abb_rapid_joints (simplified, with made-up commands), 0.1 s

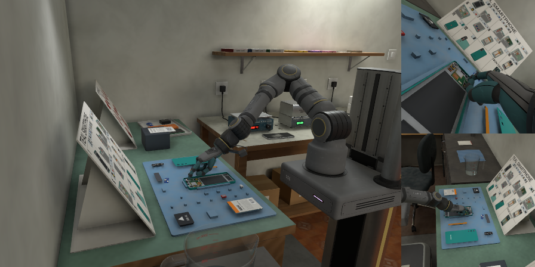R joints 89 55 73 129 -133 24 81, 487 -110 6, 21 0 -98, 98 0 21, 0, tips 27 66 79, 24 93 102, 5 34 53. Torso joints 527. Base. Camera 804 749 452, -32 -90 -30, -94 33 1
MoveAbsJ [89.4,55.2,72.5,129.1,-133.5,23.5,80.8], v10, fine, tool0;
g_MoveTo 0.0;
Set_thumb [27.5,65.5,79.4];
Set_index [24.3,92.5,102.1];
Set_middle [4.8,34.1,53.5];
Set_torso [526.7];
Set_base [0.0,0.0,0.0];

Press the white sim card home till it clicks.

MoveAbsJ [89.7,55.3,72.7,129.7,-133.7,23.8,80.9], v30, fine, tool0;
Set_thumb [27.7,66.3,79.3];
Set_index [24.3,91.3,102.6];
Set_middle [4.7,34.1,53.4];
Set_base [0.0,-0.1,0.0];
